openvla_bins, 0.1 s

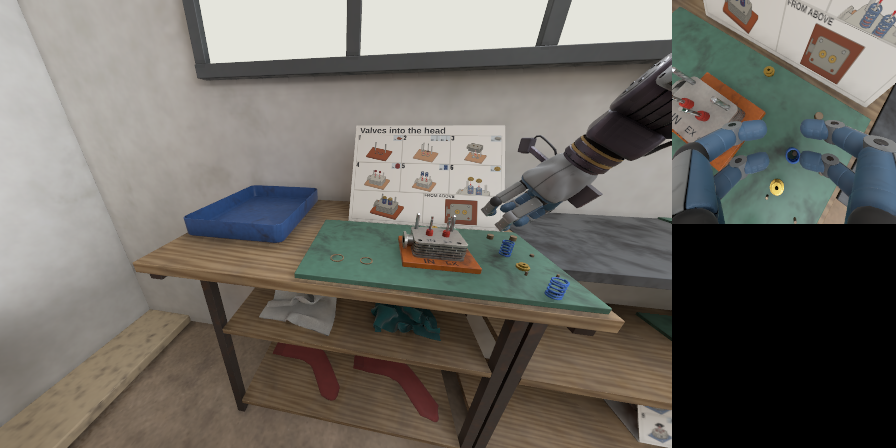R 338 -9 459, -24 57 78, 90 -17 40, 31, tips 19 -23 131, 18 23 131, -18 23 131, -18 -24 130. Base. Camera 261, 0 -92 -40

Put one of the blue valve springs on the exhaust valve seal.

130 132 130 131 133 132 61 128 128 128 128 128 128 128 128 128 128 128 128 128 128 128
